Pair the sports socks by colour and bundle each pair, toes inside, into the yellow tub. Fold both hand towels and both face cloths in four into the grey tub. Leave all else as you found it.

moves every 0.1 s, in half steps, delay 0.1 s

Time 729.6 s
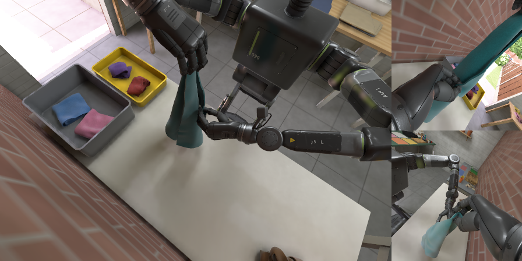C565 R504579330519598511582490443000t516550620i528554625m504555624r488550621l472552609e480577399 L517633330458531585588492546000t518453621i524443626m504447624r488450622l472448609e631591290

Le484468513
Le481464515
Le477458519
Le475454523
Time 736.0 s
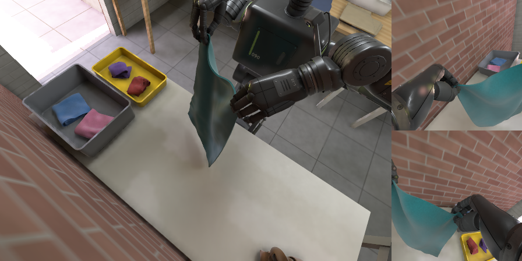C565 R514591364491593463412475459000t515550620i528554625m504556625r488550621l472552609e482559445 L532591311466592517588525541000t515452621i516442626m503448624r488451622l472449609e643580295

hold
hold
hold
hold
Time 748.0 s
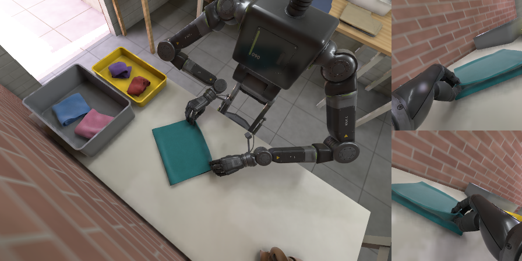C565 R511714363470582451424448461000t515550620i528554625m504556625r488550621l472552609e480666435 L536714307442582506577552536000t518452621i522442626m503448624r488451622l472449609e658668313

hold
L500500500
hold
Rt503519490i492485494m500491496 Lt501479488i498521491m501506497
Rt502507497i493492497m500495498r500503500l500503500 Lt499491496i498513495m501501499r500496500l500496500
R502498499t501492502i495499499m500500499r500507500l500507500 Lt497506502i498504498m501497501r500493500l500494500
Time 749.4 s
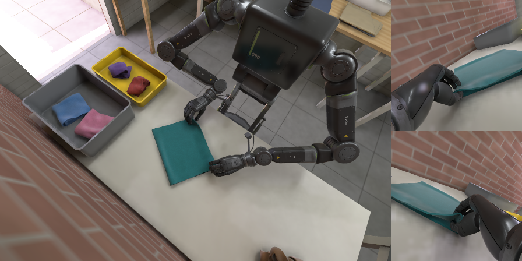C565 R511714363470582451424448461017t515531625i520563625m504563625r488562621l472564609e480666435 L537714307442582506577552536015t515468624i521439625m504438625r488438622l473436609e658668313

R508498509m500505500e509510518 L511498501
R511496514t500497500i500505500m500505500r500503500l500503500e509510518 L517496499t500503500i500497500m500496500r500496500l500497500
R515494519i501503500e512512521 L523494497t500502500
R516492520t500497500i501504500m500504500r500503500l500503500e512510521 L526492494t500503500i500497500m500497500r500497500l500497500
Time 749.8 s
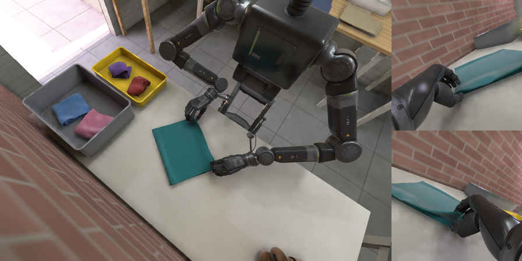C565 R513714365470582451424448461026t515528625i520569625m504569625r488566621l472568609e482668438 L539714307442582506577552536023t515472624i521434625m504434625r488434622l473432609e661668314

R515492519i501502500m500502500e512510521 L526492497
R510490515t500497500i500502500m500502500r500503500l500503500e509506521 L523490500t500503500i500497500m500498500r500498500l500497500
R504484512502498499500m500500501e502500522 L517484502
R498474510502496496500t500497500i500499500m500499500r500502500l500503500e493490521 L514474502t500503500i500498500m500498500r500498500l500498500
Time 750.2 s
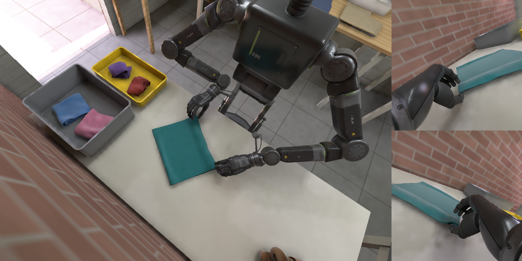C565 R516712369470582451424448460032t515525624i521572625m504572625r487569621l472571609e484670443 L545712307442582506577552536029t515475624i521431625m504431625r488431622l473429609e666665314

R493464511502496493500e483478521 L513464500r500498500
R490456510504494492500t500498500i500500501m500500499r500502500l500502500 L511456501t500503500i500498500m500497500r500497500l500498500
R486450511507494489500m500501500 L508450501
R480452501507492489500t500498500i500502500m500502500r500503500l500502500 L506454498499494498500t500502500i500498500m500497500r500498500l500497500
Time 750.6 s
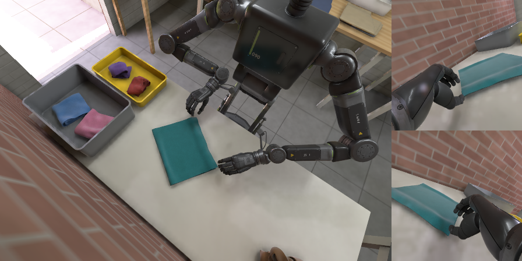C565 R515705371476584452423453456034t515523624i521572626m504571625r487572621l472574609e481666447 L547704307442581506577552536034t515478624i521429625m504429625r488428622l473427609e669660312

R476458483505486493500t500498500r500502500 L505462491501484494500i500498500
R474464467505482496500t500497500i500502500m500502500r500503500l500503500 L503470488502476490500t500503500i500497500m500498500r500498500l500497500
R473468463506480498500m500502500 L503472485502472490500
R474470462506480498500t500497500i500502500m500503500r500502500l500503500e469448499 L503474485502472490500t501503500i500497500m500498500r500497500l500497500
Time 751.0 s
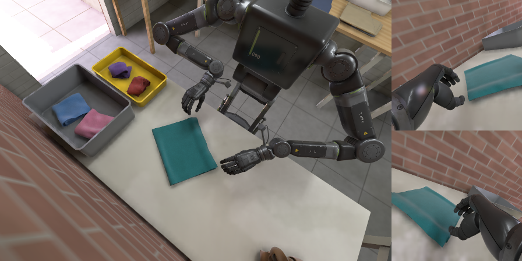C565 R510696367484587454426459447039t515520624i521574625m504574625r487575621l472576610e475657450 L549697305446584499575548546039t514480624i521426625m504426625r488426622l473423609e670657310

R477472462506480498500 L504476486502472490500
R480472462505480496500t500497500i500503500m500503500r500502500l500503500 L504476486502474490500t500503500i500498500m500497500r500497500l499498500
R480474462506480498500r500502500 L504478489505474491500
R481476464506480498500t500497500i500503500m500502500r500503500l500503500 L504480489505474491500t500503500i500498500m500497500r500497500l500498500e477508493
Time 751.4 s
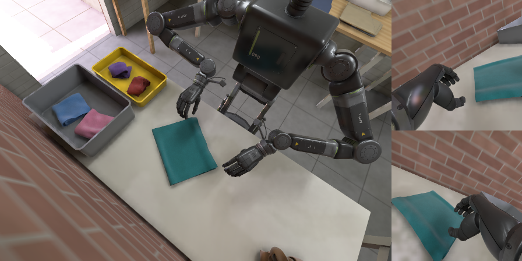C565 R506691359493590456434463435044t515517624i521576625m504577625r487577621l472579610e469647450 L550692302452587491567542561045t515483624i521423625m504423625r488423622l473421609e668658310

R483478463506480498500 L505482491504474492500l500498500e474510493
R483480463506480498500t500497500i500503500m500502500r500503500l500502500 L504484492504474492500t500503500i500497500m500497500r500497500l500497500
R484482461506480498500i500502500m500502500 L505486493505474491500t500502500
R487484462506480498500t500497500i500503500m500503500r500503500l500502500 L503486495505476491500t500503500i500497500m500498500r500498500l500497500
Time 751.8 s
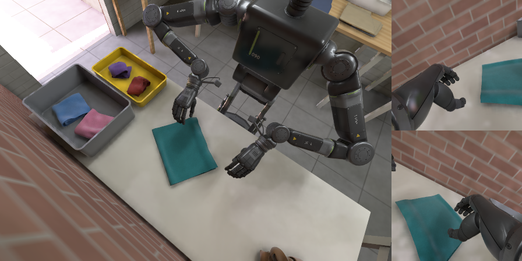C565 R503687351500592460444467424050t515514624i521580625m504579625r487580621l472582610e466640449 L551689300460590487556536575050t515486624i521421625m504420625r487420622l472418609e663660308

R487486462507478499500 L503486495504476492500
R488488463507478499500t500497500i500502500m500503500r500503500l501503500e489470480 L502490496505476493500t500503500i500497500m500498500r500498500l500498500
R490490462507478499500 L502492496507476492500r500498500
R490492462507480499500t500497500i500502500m500503500r500502500l500502500 L500494497507476492500t500502500i500497500m500497500r500497500l500498500
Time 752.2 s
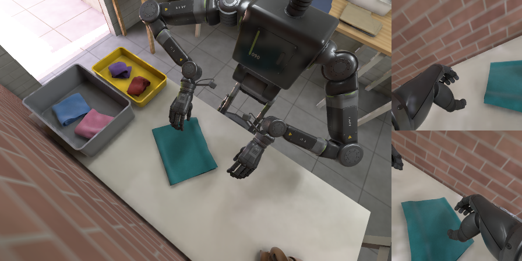C565 R501685343506594466456472415056t514511624i521582625m504582625r487583621l472585610e464634446 L552687299467593484544530585056t515489624i521418625m504418625r487418622l472415609e656664308

R491494463507480499500i500502500 L500494497506476495500
R494496464506478501500t501498500i500503500m500502500r500502500l500502500 L500496500506478495500t500502500i500498500m500497500r500497500l500498500
R497496464506478501500 L500498500508478494500
R500498462507478499500t500498500i500502500m500502500r500503500l500502500 L500500503508478494500t500503500i500498500m500498500r500498500l500498500
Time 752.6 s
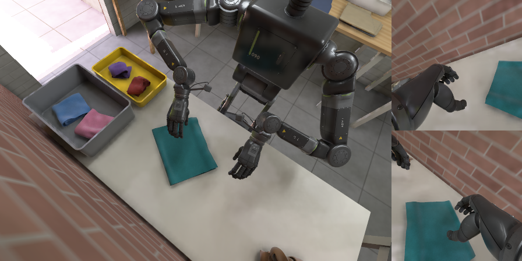C565 R500684336511595472470476408061t515509624i521585625m504585625r487585621l472588610e463630440 L552686298474595484530524592060t515491624i521415625m504415625r487415622l472413609e647668309

R501500460507478499500t500498500 L503500503506478495500e461510503
R505502458507478502500t500497500i500502500m500502500r500502500l500502499 L504500505506478495500t500503500i500498500m500498500r500498500l500498500
R506504457507478502500t500498500 L504502505506478495500l500499500
R511504456507478502500t500498500i500502500m500502500r500502500l500502499 L503504507507478497500t500502500i500498500m500498500r500498500l500499500
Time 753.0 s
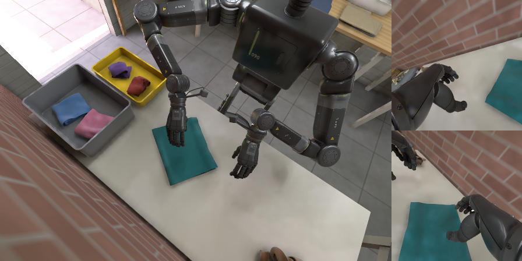C565 R500685327515597479486481403065t515507624i521587626m504587625r487587621l473588609e462626431 L553687299480597485515518597065t515494624i521413625m504413625r487413622l472410609e639671309

R515506455507478502500e504468435 L505506509507480497500l500499500
R518506455507480502500t500498500i500502500m500503500r500502500l499505498e507468435 L506506511507480497500t500502500i500498500m500498500r500498500l500498499
R518506455507480502500i500502500m500502500 L502502512506482498500i500498500e469538545
R519508457507480502500t500497500i500503500m500502500r500502500l499506498 L502504512506482498500t500502500i500498500m501497500r500497500l500497499e458588621
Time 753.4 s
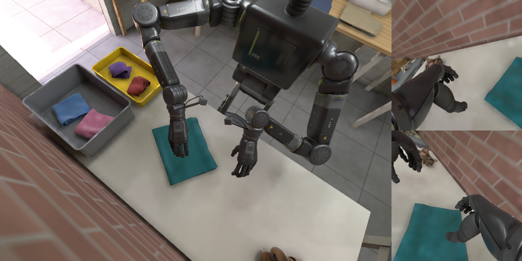C565 R503686318516598487501486401069t515505624i521589626m504589625r487589621l473588610e463620418 L554688300484598488501513599069t515495624i521411625m503411625r487411622l473410609e633673312

R521512455507478502500t500498500i500502500 L510512512507482497500i500498500r500498500e451598660
R522514454507478502500t500498500i500502500m500502500r500503500l500505498 L514516514507480497500t500502500i500498500m500498500r500498500l499496499e455570639
R524514450507478505500l500503499 L511514514506480498500e460538601
R527516447507478505500t500498500i500502500m500503500r500502500l500503499 L508514514506480498500t500503500i500498500m500498500r500498500l500498499e465522582
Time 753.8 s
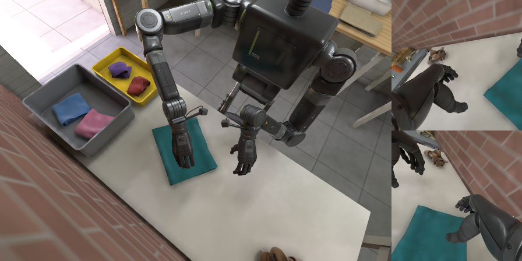C565 R507689308516599494517492402074t515503625i521591626m504591625r487592621l473591608e467616404 L555690303486599492488507599074t515497624i521409625m504409625r487408622l472407608e623689337

R531518447507476505500t500498500m500502500 L510516515506480498500e471514572
R533520448507476505500t500497500i500502500m500502500r500502500l500503499 L509518518506480498500t500503500i500498500m500497500r500498500l500497499e476510563
R533522448507476505500t500498500 L509518521506480498500m500498500e481506553
R531520455505478503500 L507516518506484501500m500499500e485504543
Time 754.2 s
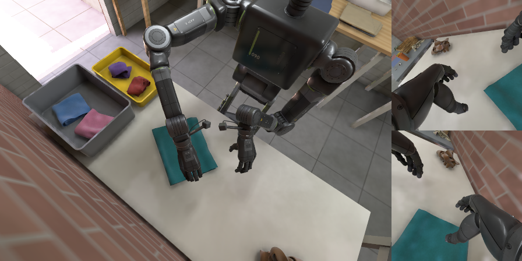C565 R514694298513599502534498406079t515500624i521593626m504594625r487594622l473595607e475621391 L556694307489599495474502596079t515500624i521407625m504406625r487406622l473407608e617693353

R520512474503488503500 L504508512e492502525
L502502506500496500500
R501496502498500501500
L498498501500500500500
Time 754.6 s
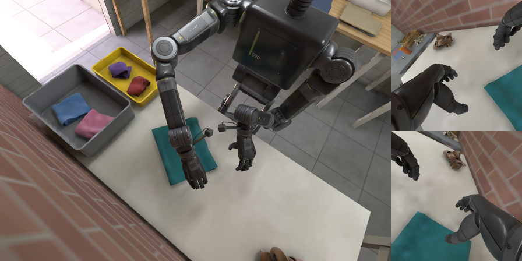C565 R517696293511599505541500409080t515499624i521594626m504594625r487595622l473596607e481626383 L557696309489599496468500595080t515501624i521406625m504406625r487406622l472405607e615693359

R501498502
hold
L503498500
hold
R503496503 L504498502
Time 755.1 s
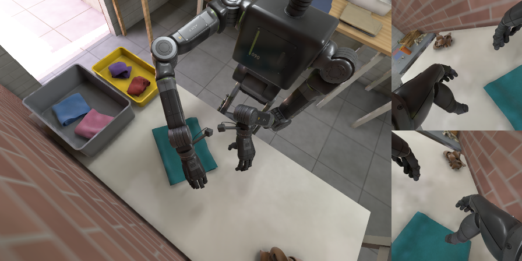C565 R517696293511599505541500409080t515499624i521594626m504594625r487595622l473596607e481626383 L557696309489599496468500595080t515501624i521406625m504406625r487406622l472405607e614693359

R503496503 L504498502
hold
L503498500
hold
hold
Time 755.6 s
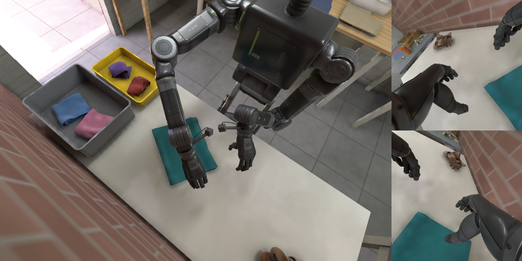C565 R517696293511599505541500409080t515499624i521594626m504594625r487595622l473596607e481626384 L557696309489599496468500595080t515501624i521406625m504406625r487406622l472405607e615693359

B500496500
B500485501
B500471502
B500459502
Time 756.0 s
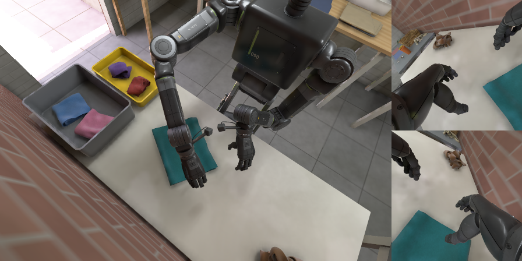C565 R516696294511599506541501409080t515499624i521594626m504594625r487595622l473596607e479626385 L556696310488599497468499595080t515501624i521406625m504406625r487406622l472405607e613693360

B499450503
B499443503
B500442503
B500444503
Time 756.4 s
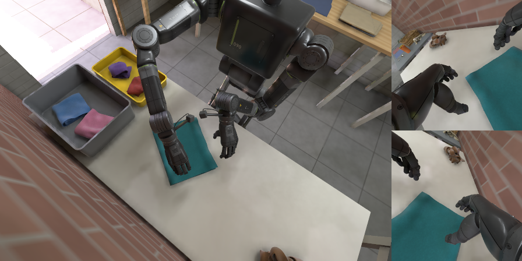C565 R498696308511599505542500409080t515499624i521594626m504594625r487595622l473596607e464626397 L538696324489599496467500594080t515501624i521406625m504406625r487406622l472405607e597693372

B500449503
L504498499 B499457503
B500468502
B500481501
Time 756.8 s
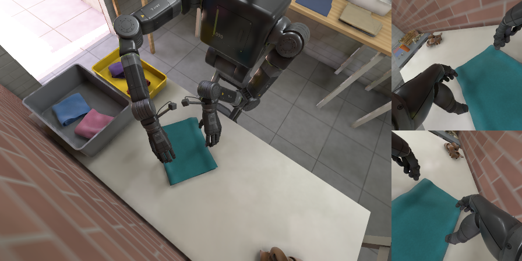C565 R483696320511599505543500410080t515499624i521594626m504594625r487595622l473596607e447626408 L522696336489599496466500594080t515501624i521406625m504406625r487406622l472405607e581693385

hold
hold
hold
hold
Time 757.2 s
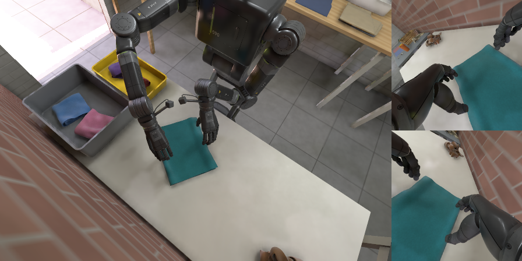C565 R481696321511599505543500410080t515499624i521594626m504594625r487595622l473596607e443626410 L521696337489599496466500594080t515501624i521406625m504406625r487406622l472405607e577694388

hold
hold
hold
hold
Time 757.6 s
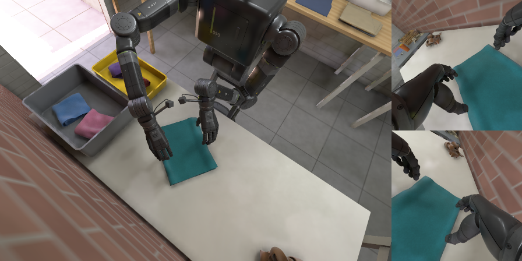C565 R481696321511599505543500410080t515499624i521594626m504594625r487595622l473596607e443626411 L521696337489599496466500594080t515501624i521406625m504406625r487406622l472405607e577693388

hold
R502524503497502500500i500501500m500501500 L494524499497502500500i500499500r500499500l500499500e519502488
R502550506r500501500 L488550497m500499500e530504487
R500562507497502500500 L488562497496502498500e528506496
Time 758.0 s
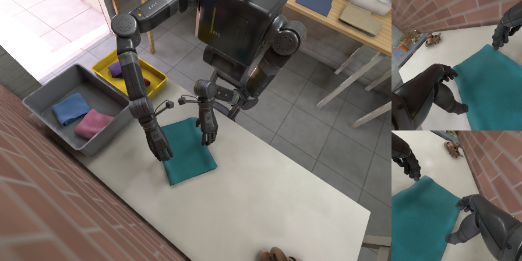C565 R481700321511599504542499409080t515499624i521594626m504594625r487595622l473596607e443627411 L520699337489599495467501594080t515501624i521406625m504406625r487405622l473405607e578693388

R502552503496502498500t500499500l500501500 L488554497t500501500i500499500r500499500e518504507
R501546504 L492546499497502500500
R502536503497500500500 L496536501
R501528502 L498530501
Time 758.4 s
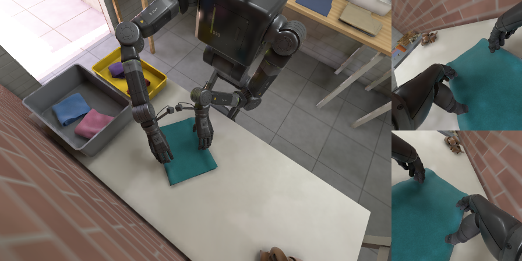C565 R481711322512599503541497409082t515498624i521595626m504595625r487595622l472596606e445635412 L517711336490599493468503595082t515502624i521405625m504405625r487404622l473405607e583694388

R501524502 L500524500
R501518502 L501520502
R501516502 L501516502
R501510502 L501512502
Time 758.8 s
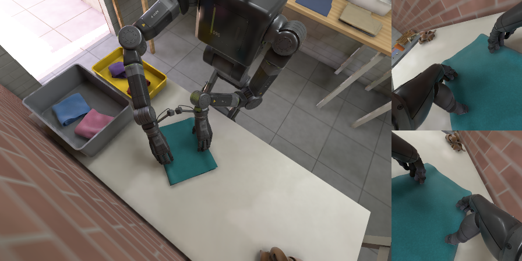C565 R481716322512599502542497409082t515498624i521595626m504595625r487596622l472596606e446639412 L517716336490599493468503595082t514502624i521405625m504405625r487404622l473405607e584695389

R501508502 L501508502
Lt501499500
hold
Rm501501501 Lr500500499
Rt501501500
Rt500503500i500498500m500499500r500498500 Lt501497500i500502500m500502500r500502500l499500500
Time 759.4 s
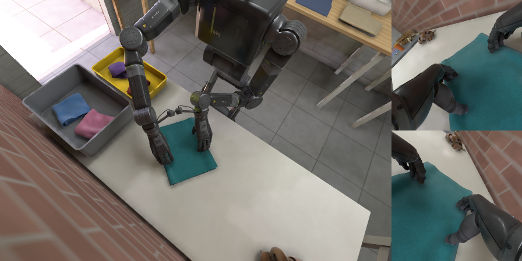C565 R481717322512599502542497409082t515498624i521595626m504595626r487596621l472596606e447640411 L517717336490599493468504595082t514502624i521405625m504405625r488404621l473405607e585695390

Rt500506501r500494500l500495502 Lt501493501i500503500r500507501l500503501
Rt501516501i500493501m500495500 Lt501487501i500506500m500504500l500503501
Rt501526500i499488501m500492500r500495500l500495502 Lt501485501i500506501m500504500r500507500l500502501
Rt501527499i499487500m500492500 Lt501486500i500506500m500504500l499501500
R500504500t501523497i500488499m500491499r500495500l500495501 Lt500487500i500506500m500505500r500506500l499501500
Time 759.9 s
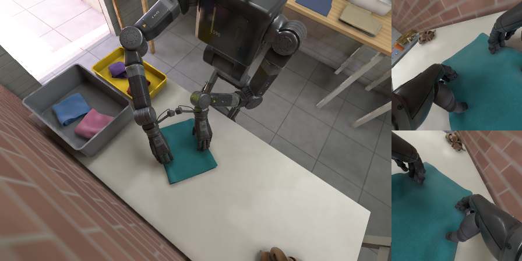C565 R481716322512599502542497409065t516509625i521588626m504591625r487590621l472592608e447640411 L517716336490599493468503595071t515495625i521410625m504408625r488408621l473411609e585695390

Rt500513497i500491498m500492499r500494500 Li500506500m500505501r500507500l500503500
Rt499500499i500497499m500496500r500496500l500498500 Lm500505500r500508500l500505500
Rt499485502i500506500m500502501r500502500l500502500 L503504500t500497500i500503500m500505500r500508500l500506500
Rt499477502i500511501m500506501r500505500l501501500 Lm500504500r500507501l500505500
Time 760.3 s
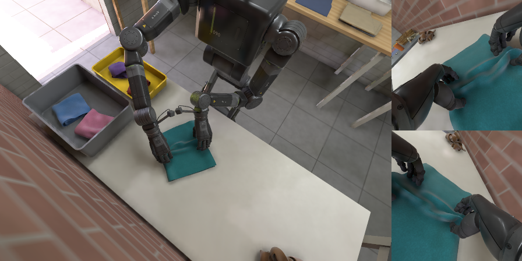C565 R481717322512599502542496409035t517529623i521577625m504582624r487584621l472587609e447640411 L517716336490599493468503595055t516485625i521417626m504413625r488414621l473414609e584695390

Rt499478501i500510500m500506500r500505500l501501500 Lt500499499r500506500l500504500
Rt499483499i500507499m500505500r500504500l500502499 Li500501500
Rt499488499i500503500r500501500 Lm500502500r499504500l500502500
Rt499492499i501500500m500502500 Lt499500500
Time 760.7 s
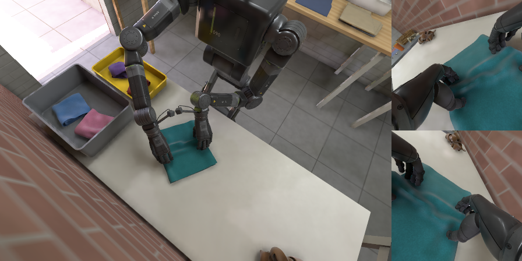C565 R481717322512599502542496409066t516507624i521588625m504588625r487589621l473589609e447640411 L517716336490599493468503595052t516485624i521418626m504417625r488420621l473420609e585695390

Rt499500500i500496500m500498500r500497500l500498501
Rt500512501i500494500r500494500l500495501 Lt499501501i500499500m500499501r500500501l500498500
Rt501526499i499489500m500494500 Lt499504501i500497500m500497501r500496500l500495500
Rt502536495i500484499m500491499r500496500l500496500 Lt499506500i500496500m500496500r500493500l500494500
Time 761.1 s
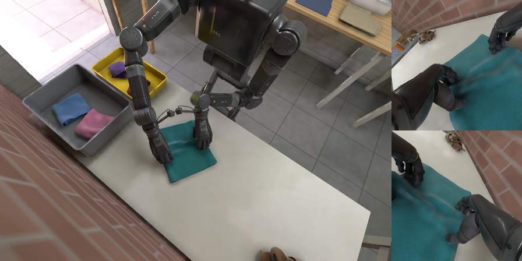C565 R481717322512599502542496409069t515503624i521586625m504588625r488586621l473588609e447640411 L517716336490599493468504595052t516486624i521419626m504419625r487421622l473421609e585695389

Rt501526496m500491499r500494500l500495500 Lt499507500m500496500r500492500
Rt500510498i500490499m500490500r500490500l500490500 Lt499507500m500496500r500493500
Rt499498501m500492500r500488500l500489500 Lr500495500l500498500
Rt499495502i500496500m500494501r500490500l500491500 Lt499505500m499498500
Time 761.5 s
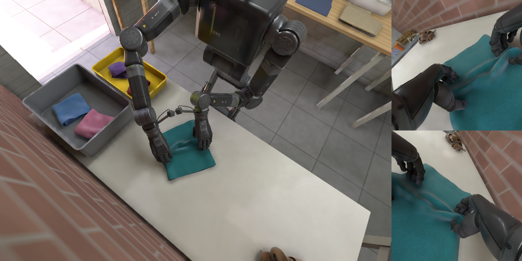C565 R481717322512599502542496409026t517534621i521572625m504577624r488578621l473580610e447640411 L517716336490599493468504595060t515490624i521415626m504415625r488415622l473415609e585695389

R500502503t499495501i500498500l500495500 Lt499500500i500502500m499502500r500501500l499500500
Rt499492502i500502501m500502501r500501500l500501500 Lt500493500i500503500m500502500r500506500l500504500
Rt499486502i500509501m500508501r500509501l500508500 Lt501483499i499508500m500504500
Rt499482502i500513501m500511501r500512500l500513500 Lt501474496i499512499m500507499r500506500l500503500
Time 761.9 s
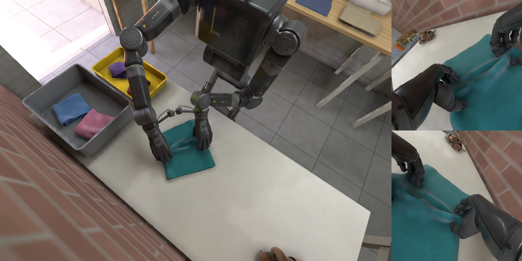C565 R481717322512599501542496409027t516529623i521570625m504572625r487570621l473571610e447640411 L517716336490599493468503595061t515491625i521417626m504415625r488414621l473415609e585695390

Rt499484501i500512500m499510500r500512500l500511500 Lt501480497m500507500r500507500l500504500
Rt499487500i500508500m499507500r500509499 Lt500490498i500507499m500508500r500510500l500508500
Rt499491500i500505500m499505500r500506500 Lt500500501m500507500r500510500l500509500
Rt499493500i500501500r500504500 Lt499503501r500509500l500507500
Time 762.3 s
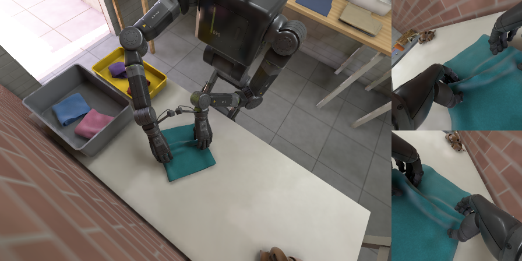C565 R481717322512599502542496409057t515512624i521583626m504583625r487584621l472585610e447640411 L517717336490599493468504595029t516469622i520428625m504422625r488422621l473421609e585695390

Rt499500500i500498500m500498500r500499500l500499499 Lt499504501l500504500
Rt500504500i500496500m500496500r500496500l500498499 L500504503t499507501i500498500m500499500r500501501l500499500
Rt500506500i500498500m500499500r500494500l500497500 Lt499512502i500493501m500495501r500494501l499493500
Rt501520498i500492499m500496499r500495500 Lt499515502i500491501m500493501r500490500l500489500
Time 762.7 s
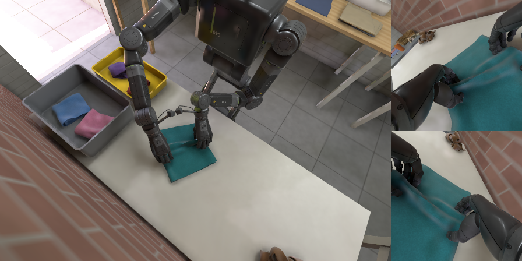C565 R481717322512599502542496409060t515508624i521583626m504584625r487585621l473584609e447640411 L517716336490599493468504595029t516472623i521429624m504426624r488429621l473428609e585695389

Rt502531494i500485498m500492499r500496500l500497500 Lt499513501i500492501m500493501r500490500
Rt502529494i500484498m500490499r500495500l500496500 Lt500511500m500495500r499492500
Rt501514497m500491500r500492500l500492500 Lt500509500m500496500r499494500
Rt499500501i500495500m500494500r500490500l500491500
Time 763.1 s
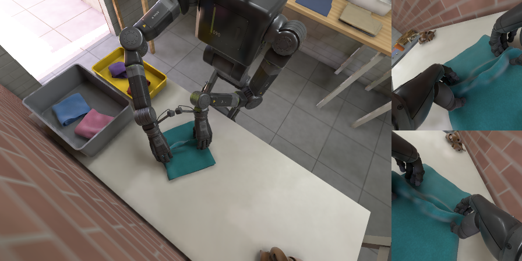C565 R481717322512599502542496409024t517535620i521571624m504576624r487578621l472580609e447640411 L517716336490599493468504595050t515485624i521420626m504419625r488420621l473417609e584695390

Rt499496502m500496500r500492500l500492500 Lt500501500i500502499m499502500r500501500l500502500
Rt499493502i500500501m500500501r500498500l500498500 Lt500494500m500501501r500506500l500505500
Rt499486503i500506501m500505501r500505500l500506500 Lt501484498i500506499m500503500
Rt498481503i500509501m500508501r500509500l500510500 Lt501475496i500510499m500505499
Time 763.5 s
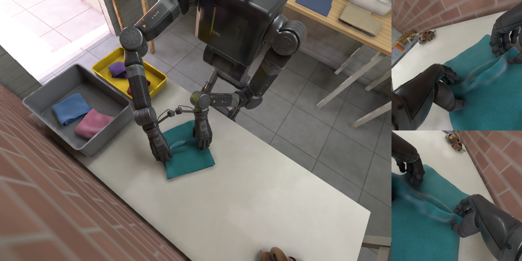C565 R481717322512599501542496409020t517534622i521569625m504571624r487570621l472571609e447640411 L517716336490599493468503595053t515488624i521421625m504419625r488419621l473419609e584695390

Rt498483502i500509500r500509500 Lt501476495i500511499m500506499r500505500l499502500
Rt499487501i500507500m500506501r500507500 Lt500489498m500506499r500507500l499505500
Rt499490500i500505499 Lt500500501i500503500m500505500r500508501l500506500
Ri500503500 Lt499505502r500507501l500506500
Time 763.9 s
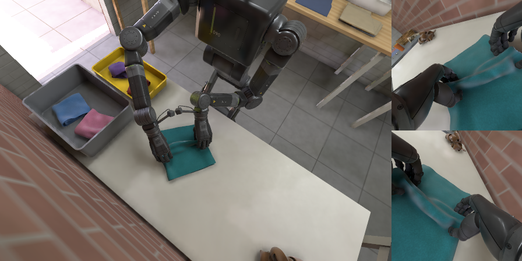C565 R481717322512599502542496409046t515517624i521578625m504578625r487579621l472580609e447640411 L517717336490599493468504595021t516464621i521431624m504425624r488425621l472424609e585695390

Rt499500500i500498500m500498500r500498500l500498500 Lt499505502i500500501m500502501r500505500
Rt500507500m500499500r500494500l500496500 Lt499506502i500498501m500500501r500502500l500501500
Rt501520497i500491499m500496499 Lt499510502i500495501m500498501r500497500l500495500
Rt502531493i500486498m500493498 Lt499513501i500493500m500497500r500494500l500492500
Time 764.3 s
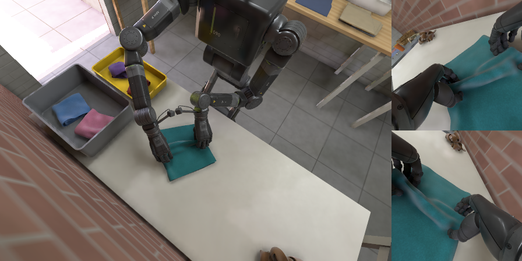C565 R481717322512599502541496409050t515514624i521579625m504579625r487578621l472579609e447640411 L517716336490599492468504595025t516469623i521431625m504427625r488430622l472429609e585695389

Rt502529492i499485497m500491498r500496500l500497500 Lt499512501i500494500m500497500r500494500
Rt501513497i500491499m500493500r500494500l500495500 Lt500510501i500496500m500497501r500494500
Rt500500501i500496500r500494500l500494500 Lt500508501
Rt499496502i500498500r500494500l500494500 Lt500507501m499498501r499496500
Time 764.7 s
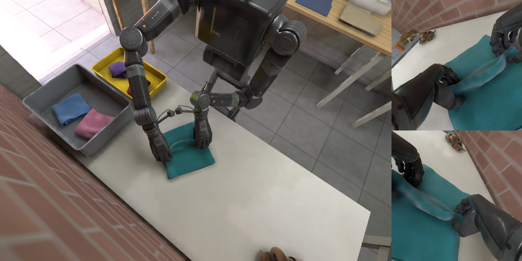C565 R481717322512599502542496409015t517540620i521568624m504571624r487572621l472574609e447640411 L517716336490599493468504595040t515480624i521425625m504425625r488425621l472422609e584695390

Rt499496502 Lt500501500i500502500m500501500r499500501l500502500
Rt499494502i500500501m500500501r500499500l500499500 Lt500493499r500506501l500506500
Rt499489502i500504501m500503501r500504500l500504500 Lt501485497i500506499m500504499
Rt498486502i500506501m500505501r500506500l500507500 Lt501478496i500509499m500505499r500505500
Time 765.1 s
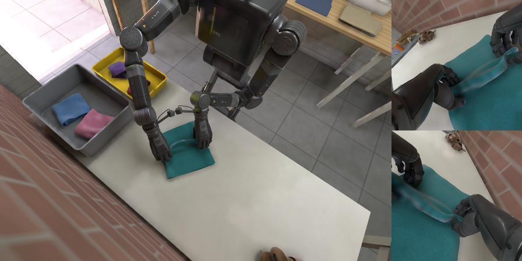C565 R481717322512599501542496409019t517535622i521567625m504569624r487567621l472569609e447640411 L517716336490599493468504595042t515482624i521425625m504424625r487424622l472424609e584695390

Rt498487502r500506500 Lm500505499r500504500l500502500
Rt499490501i500505500m499504501r500505500 Lt500493499r500505500l500503500
Rt499492501r500504501 Lt500501501m500503500r500506500l500505500
Lt499504501i500501500
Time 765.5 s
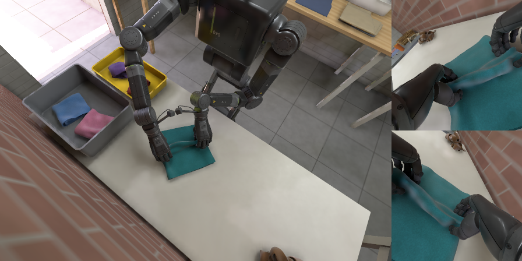C565 R481717322512599502541496409036t515522624i521573625m504573625r487574621l472575609e447640411 L517716336490599493468504595018t516464621i521432625m504430624r488429622l472428609e585695389

Rt500499500i500498500m500498500r500499500l500498500 Lt499504501r500504500l500503500
Rt501508499i500497500r500494500l501495500 Lt499505501i500499500m500500501r500501500l500499500
Rt501518497i500493499m500496499r500494500 Lt499507502i500497501m500499501r500498500l500496500
Rt502525494i500489498m500495499 Lt499509502i500496501m500498501r500496500l500494500
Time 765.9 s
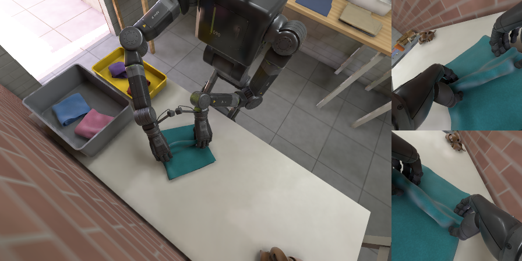C565 R481717322512599502542496409035t515522624i521572625m504572625r487572622l472572609e447640411 L517716336490599493468504595022t516469623i521432625m504431625r488432622l473432609e585695389

Rt502524492i500487497m500493498r500496500l500498500 Lt499505501i500498500m500499500r500499500l500499500
Rt501516495i500489498m500493499r500495500l500496500 Lt499504501i500501500m500501501r500499500l500500499
Rt500511496r500495500 Lt500500501i500503500m500502501r500502500l500503500
Rt500509497r500496500l500496500 Lt500496500i500502500m499500500r500503500l500504500
